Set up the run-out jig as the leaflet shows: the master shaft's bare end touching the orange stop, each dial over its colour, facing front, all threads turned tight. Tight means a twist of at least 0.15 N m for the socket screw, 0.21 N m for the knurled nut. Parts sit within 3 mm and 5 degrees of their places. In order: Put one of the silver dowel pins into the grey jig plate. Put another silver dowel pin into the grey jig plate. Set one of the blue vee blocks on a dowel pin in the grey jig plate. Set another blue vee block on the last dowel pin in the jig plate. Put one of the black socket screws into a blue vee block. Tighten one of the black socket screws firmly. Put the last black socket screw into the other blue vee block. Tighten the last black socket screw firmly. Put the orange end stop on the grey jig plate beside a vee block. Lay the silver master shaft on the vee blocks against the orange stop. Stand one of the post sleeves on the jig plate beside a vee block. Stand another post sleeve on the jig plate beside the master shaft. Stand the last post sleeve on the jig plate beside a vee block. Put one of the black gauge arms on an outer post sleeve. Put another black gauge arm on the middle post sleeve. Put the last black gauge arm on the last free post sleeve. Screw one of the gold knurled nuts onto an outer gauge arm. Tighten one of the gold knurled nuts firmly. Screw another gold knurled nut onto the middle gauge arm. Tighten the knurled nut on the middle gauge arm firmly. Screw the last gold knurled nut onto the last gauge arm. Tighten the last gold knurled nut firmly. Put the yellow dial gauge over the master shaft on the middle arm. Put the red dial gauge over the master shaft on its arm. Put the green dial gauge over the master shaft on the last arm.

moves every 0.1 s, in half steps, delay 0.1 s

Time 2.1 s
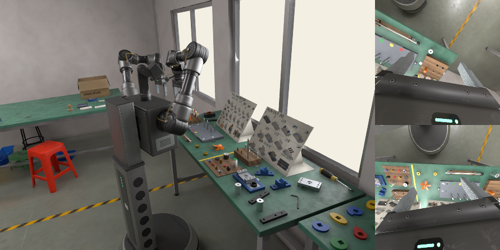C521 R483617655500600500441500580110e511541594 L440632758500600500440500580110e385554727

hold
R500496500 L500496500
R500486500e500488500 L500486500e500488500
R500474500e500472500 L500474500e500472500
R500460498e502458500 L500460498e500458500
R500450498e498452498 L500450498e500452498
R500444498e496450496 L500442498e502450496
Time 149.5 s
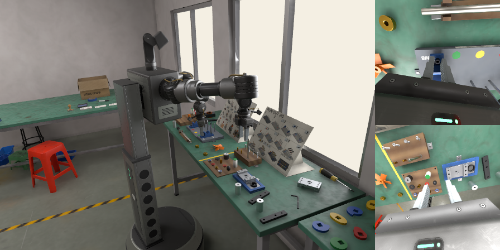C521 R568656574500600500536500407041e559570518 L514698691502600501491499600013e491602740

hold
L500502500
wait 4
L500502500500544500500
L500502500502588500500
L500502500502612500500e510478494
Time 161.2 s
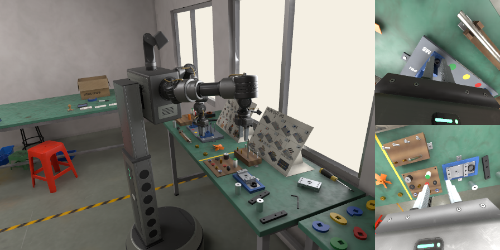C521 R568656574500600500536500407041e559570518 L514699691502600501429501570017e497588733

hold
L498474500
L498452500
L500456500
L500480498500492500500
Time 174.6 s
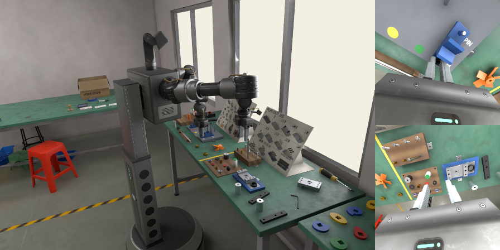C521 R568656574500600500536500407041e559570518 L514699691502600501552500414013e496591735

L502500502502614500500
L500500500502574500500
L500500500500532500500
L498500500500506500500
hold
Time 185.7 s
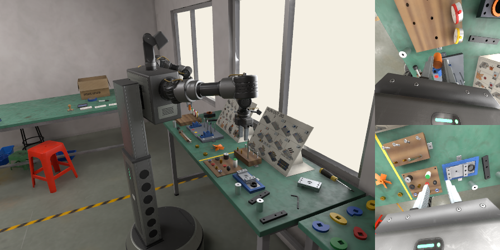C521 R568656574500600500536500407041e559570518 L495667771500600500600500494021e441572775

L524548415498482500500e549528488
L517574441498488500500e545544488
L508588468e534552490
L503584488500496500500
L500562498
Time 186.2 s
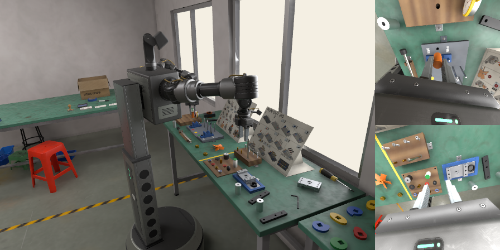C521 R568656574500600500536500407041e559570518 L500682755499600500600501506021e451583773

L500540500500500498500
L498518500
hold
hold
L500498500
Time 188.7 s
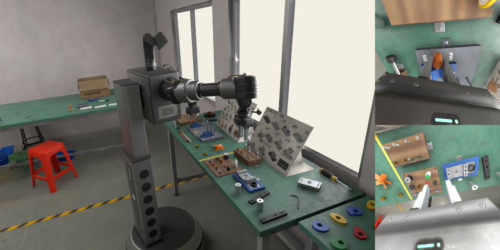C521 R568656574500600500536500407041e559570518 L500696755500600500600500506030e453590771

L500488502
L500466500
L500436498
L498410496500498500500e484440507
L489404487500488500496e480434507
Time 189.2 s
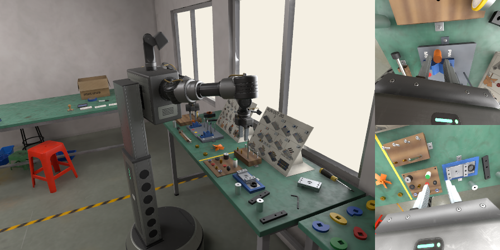C521 R568656575500600500536500407041e559570518 L500684755500600500600500507030e451583773

L477420471500474500500e476452507
L468452460500466502500e482478505
L468480460498466502500e486494505
L476506469498472502500e496506502
L487522483500482500500
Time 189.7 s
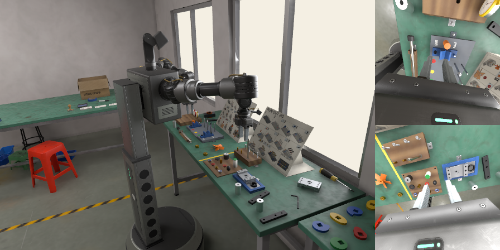C521 R568656574500600500536500407041e559570518 L493673746500600500595500531026e447577774

L494524492
L498514496
hold
hold
hold
B500500495
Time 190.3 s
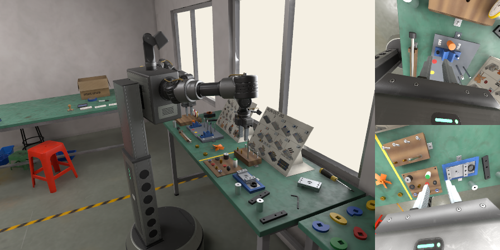C521 R568656574500600500536500407041e559570518 L493677745500600500594500534026e447579774

B500500481
R500500498 B500500463
B500500449
R500502494 L504498496 B500500443
B500500445
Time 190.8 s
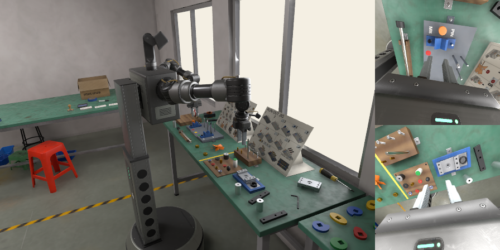C521 R561656556500600500523500403041e544570502 L509677736500600500598500521026e468579771

B500500458
B500500476
L496502504 B495500493
R500498506 L496502504 B483500501
B467500501
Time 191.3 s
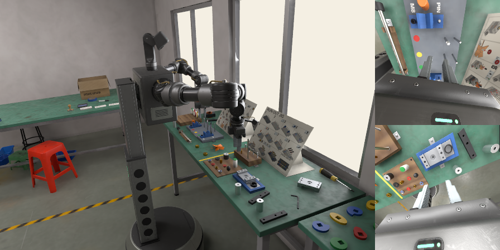C521 R554656546499600500515500401041e531570492 L517677729500600500599500513026e478579767

B454500500
B446500500
B447500501
B454500500
B467500500
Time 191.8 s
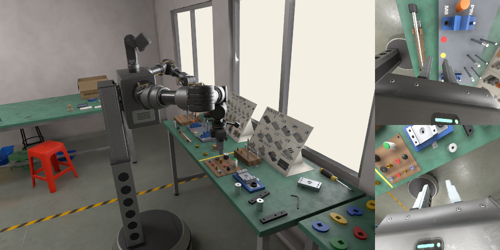C521 R527656537500600500515500401041e507570484 L490676720501600501599499513026e454579759

B483500500
hold
hold
hold
hold
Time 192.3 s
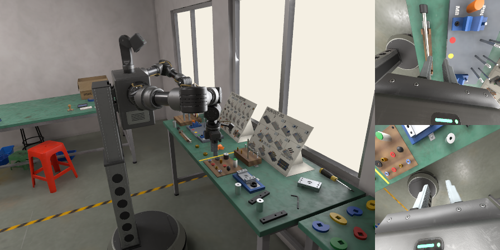C521 R525656537500600500515500401041e503570483 L488677720500600500599500513026e449579757

hold
L488504493500492500500
L479510485500482500500
L469514476500474500500
L465514474500470500500
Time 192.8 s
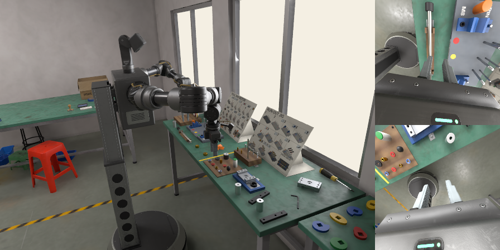C521 R525656536500600500515500401041e503570483 L484678717500600500597500523026e449581758

L467512476498476500500
L477508485498484500500
L490504493500492500500
hold
L500500498500500500500
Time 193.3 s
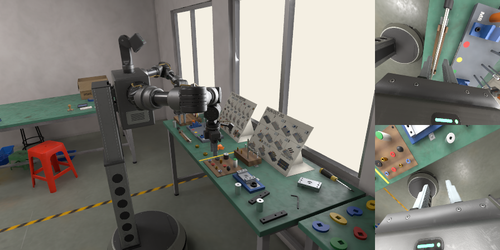C521 R525656536500600500515500401041e503570483 L479680713500600500594500535026e449583758

L500500500
hold
L500512500
L500536500
L500560500
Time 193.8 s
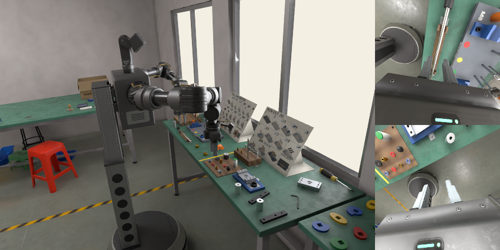C521 R525656536500600500515500401041e503570483 L479683713500600500594500535026e449585758

L502576500
L502578500e509548490
L500572500e507544490
L500558500e504538492
L500544500e502530494
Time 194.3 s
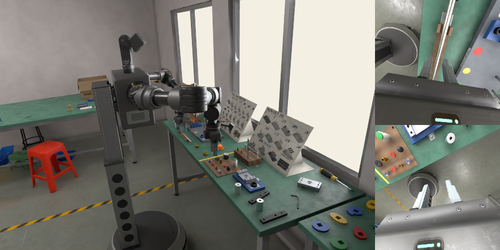C521 R525656536500600500515500401041e503570483 L479701713500600500594500535026e451597755

L500526500500498498474
hold
L500502500500500500500
hold
hold
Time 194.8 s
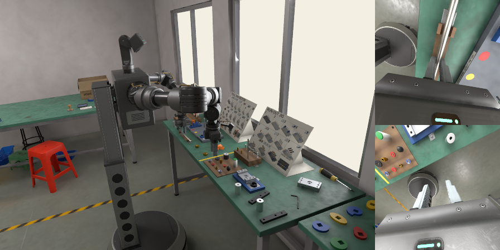C521 R525656536500600500515500401041e503570483 L480705713500600500593500536012e451600755

hold
L498488500
L498470500
L500444500
L500420498
L502402500500502500500
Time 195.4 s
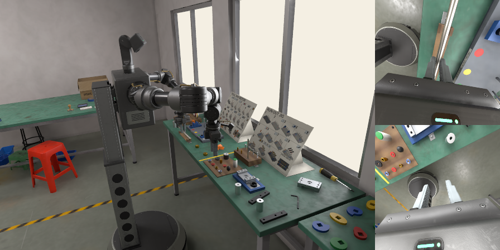C521 R525656537500600500515500401041e503570483 L479695713500600500593500536012e450594756

L504390500500506500500e494424508
L508404502500520500500e496426504
L514434501500538500500
L520468501500552502500
L526488501500562500500
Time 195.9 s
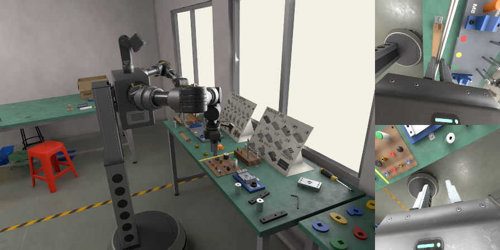C521 R525656536500600500515500401041e503570483 L482676713500600499599500513012e450580757

L528496501500568500500
L526498501502568500500
L528498501502568498500
L526498501500568498500e517492485
L528498501500568500500e519488485
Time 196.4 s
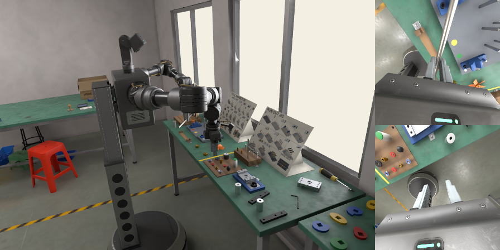C521 R525656536500600500515500401041e503570483 L489676714500600500589500455012e454579755

L526496503500568500500e517486487
L528496501500568498500
L526498501500568498500
L526500501502568500500
L528496501502568500500
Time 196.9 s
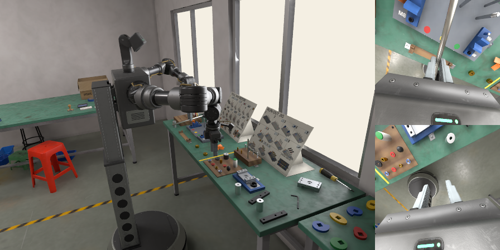C521 R525656537500600500515500401041e504570483 L496676714500600500548500412012e458577751

L528498501500568498500
L526498501500568498500e515488485
L526498503500568498500e515486485
L526496503500568500500e517484483
L526496501500568500500
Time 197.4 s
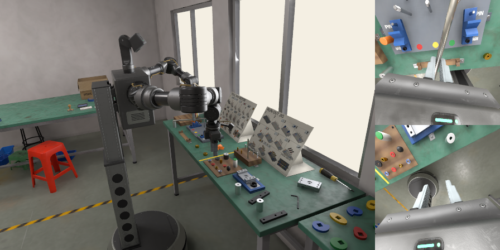C521 R525656537500600500515500401041e503570483 L503676714500600500490500401012e462574747

L526498501502568500500
L528498501500568498500
L528498501500568498500
L526498501500568498500
L526496501500568500500e515504485
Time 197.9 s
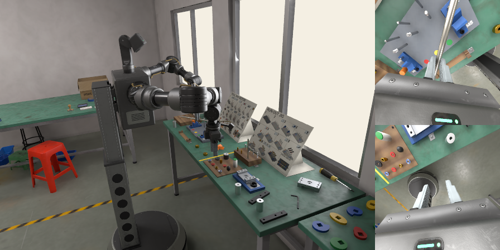C521 R525656536500600500515500401041e503570483 L510676714501600500435500424012e467572743

L524500501500564500500
L524508501500558500500
L518528501500546498500
L512556501500532500500
L506568500500518500500e512558493
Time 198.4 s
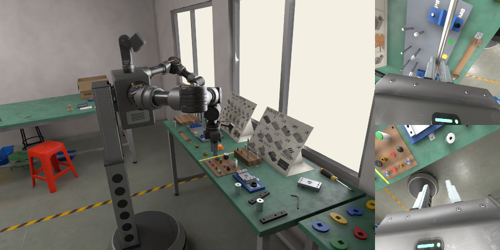C521 R525656536500600500515500401041e504570483 L515682715500600500408500461012e471576739

L502556500e504554498
Re498504498 L500532500500502498500e500534500
hold
hold
hold
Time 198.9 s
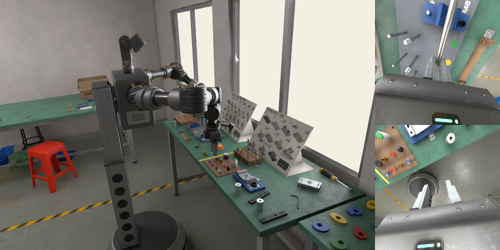C521 R525656536500600500515500401041e503570483 L515690715500600500407500464012e471584739

L500498500
L500500500
L502506500500502500500
L502512498
L502516498
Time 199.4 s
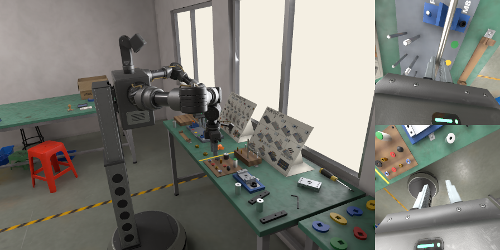C521 R525656537500600500515500401041e503570483 L515691715500600500406500465012e472585738

L500514500
L500512504
L498510506
L498510504
L498508502
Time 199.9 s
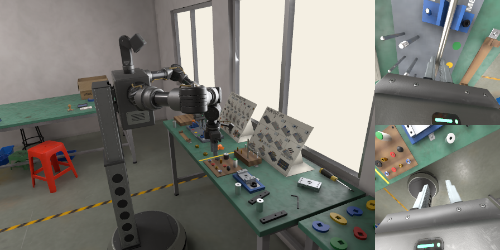C521 R525656537500600500515500401041e503570483 L516695715500600500406500465012e472588738

hold
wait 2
L500500500
L498500502
hold
hold
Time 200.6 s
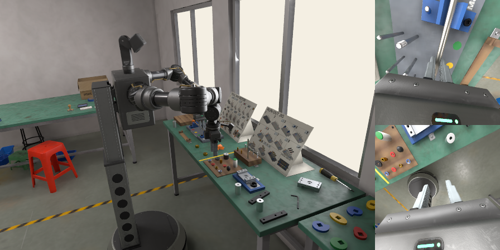C521 R525656536500600500515500401041e503570483 L515696716500600500406500465012e472588738

hold
hold
L498500502
hold
hold
L500502502500502502511
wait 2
L500500500
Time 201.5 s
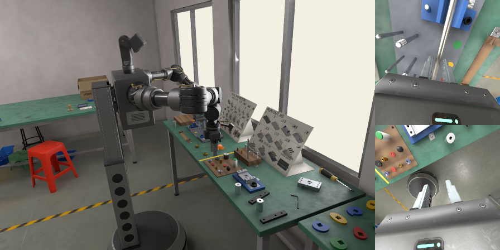C521 R525656536500600500515500401041e503570483 L515696716500600500406500465023e472588738

L500488500
L500466500
L496440502500496500521
L490414506500492500500
L479416517500480500500
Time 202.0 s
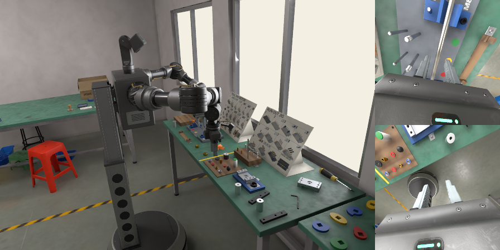C521 R525656536500600500515500401041e503570483 L514685716500600500407500463044e470581740

L464438532500466500500
L446470547500450500500
L435490557500440500500
L431498562500436500500
L429500562500434502500
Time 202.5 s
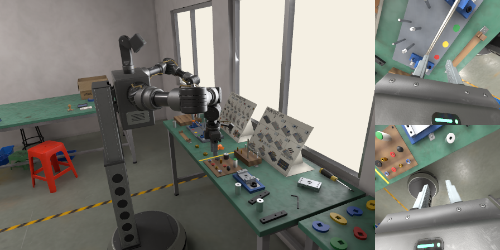C521 R525656537500600500515500401041e503571483 L501677728500600500431500428044e455577753

L431500560500434500500
L431500560500434500500e426502542
L431500560500436500500
L431500562500436500500
L429500562500434500500
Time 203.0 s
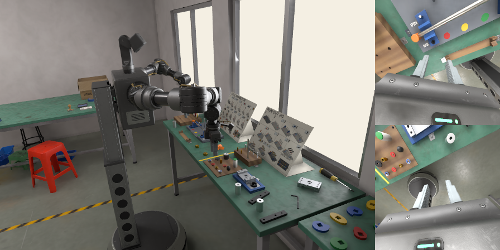C521 R525656536500600500515500401041e503570483 L484677743500600500481500402044e435578764

L431500562500434500500
L431500560500434502500
L431500560500436502500
L435502555500440500500
L440506551500446500500
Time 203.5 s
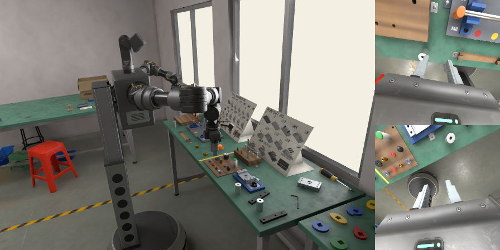C521 R525656536500600500515500401041e503570483 L467677758500600500537500407044e414580770

L454524540500456500500
L469550528500470500500e480516505
L483562515500484500500
L494552506
L498530502
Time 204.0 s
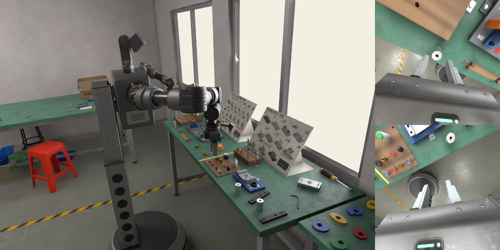C521 R525656536500600500515500401041e503570483 L460688765500600500558500419044e409585771

L500512500500500500500
hold
hold
hold
L498514498502500500500
L498530498
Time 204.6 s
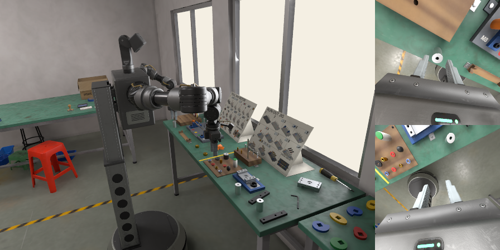C521 R525656536500600500515500401041e503570483 L460689765500600500558500419044e410586771

L498538498
L500536500e506526498
L500530500
L498524500
hold
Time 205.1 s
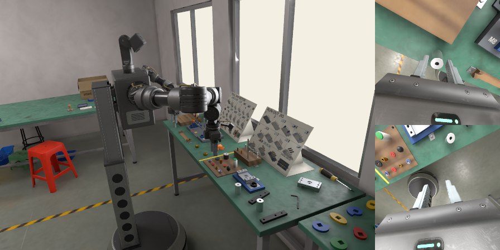C521 R525656537500600500515500401041e503570483 L460698765500600500558500419044e412591770

hold
hold
L500500500500500500460
L500500500500500500460
L500500500500500500460
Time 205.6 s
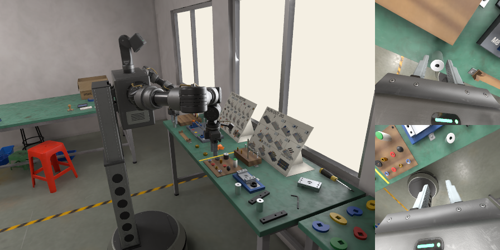C521 R525656536500600500515500401041e503570483 L459699765500600500558500419035e412591770

L500500500500500500465
hold
hold
L500488500
L500466500
L504436498
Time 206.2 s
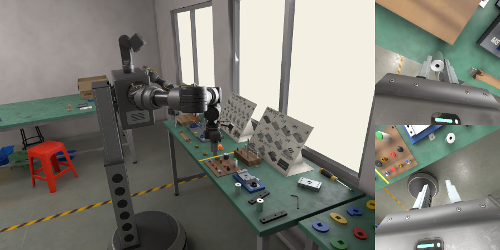C521 R525656537500600500515500401041e504570483 L459696765500600500558500419029e411590771

L508406496
L523396489500498500500
L545398482500496500500
L571416472500494502500e558462493
L588442466500492502500e585466486
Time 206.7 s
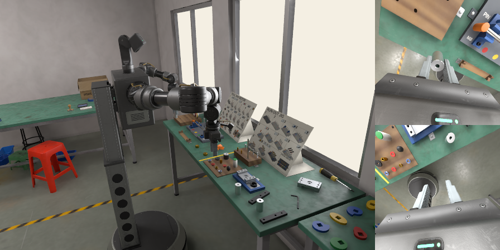C521 R524656536500600500515500401041e503570483 L467673761501600501560500420029e413581771

L604466461500490500500e601476479
L608484459500490500500e609486471
L608496457500490500500
L610498456500490500500
L610498456500490500500e609488446
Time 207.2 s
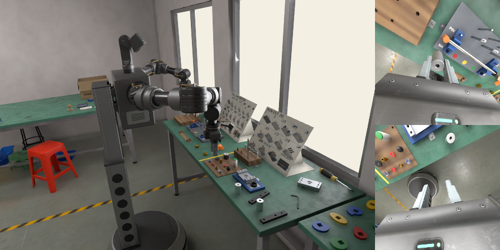C521 R525656536500600500515500401041e503570483 L494668751500600500567501426029e440578763

L608500457500490498500e603484441
L606498459500492498500
L596498463500492498500
L575504472500494500500
L545516484
